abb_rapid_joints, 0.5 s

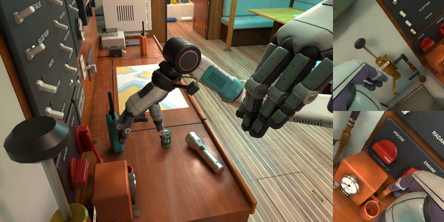R joints 78 48 -31 79 59 -91 5, 659 -369 144, 0 0 -100, 99 14 0, 89, tips 32 2 125, 24 106 118, 6 108 122, -9 36 88, -23 38 84. L joints 140 9 -84 75 93 -98 67, 515 -74 380, 0 0 -100, -100 0 0, 93, tips 15 10 122, 21 -103 119, 4 -105 123, -13 -106 119, -28 -102 98. Torso joints 278. Camera 699 120 520, -17 -83 -53, -98 20 -1
T_ROB_R: MoveAbsJ [77.5,47.7,-31.1,79.3,59.2,-90.8,5.3], vmax, fine, tool0;
T_ROB_R: g_MoveTo 89.2;
T_ROB_R: Set_thumb [31.6,2.5,125.4];
T_ROB_R: Set_index [23.8,105.7,118.3];
T_ROB_R: Set_middle [6.3,107.7,122.4];
T_ROB_R: Set_ring [-9.4,35.8,88.0];
T_ROB_R: Set_little [-23.1,37.8,83.9];
T_ROB_L: MoveAbsJ [140.2,8.8,-84.0,75.5,93.1,-97.8,67.2], vmax, fine, tool0;
T_ROB_L: g_MoveTo 93.1;
T_ROB_L: Set_thumb [15.0,9.7,122.0];
T_ROB_L: Set_index [21.2,-103.4,119.1];
T_ROB_L: Set_middle [4.0,-104.9,122.9];
T_ROB_L: Set_ring [-12.5,-105.6,119.4];
T_ROB_L: Set_little [-28.4,-101.5,98.4];
Set_torso [278.5];

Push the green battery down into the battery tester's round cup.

T_ROB_R: MoveAbsJ [74.2,51.5,-28.3,82.0,61.7,-89.4,4.4], vmax, fine, tool0;
T_ROB_R: g_MoveTo 85.9;
T_ROB_R: Set_thumb [14.6,-1.2,122.0];
T_ROB_R: Set_index [23.7,96.1,121.5];
T_ROB_R: Set_middle [6.7,96.7,123.0];
T_ROB_R: Set_ring [-8.6,31.1,77.7];
T_ROB_R: Set_little [-17.6,32.0,71.0];
T_ROB_L: MoveAbsJ [140.2,8.7,-84.0,75.3,93.1,-97.8,67.1], vmax, fine, tool0;
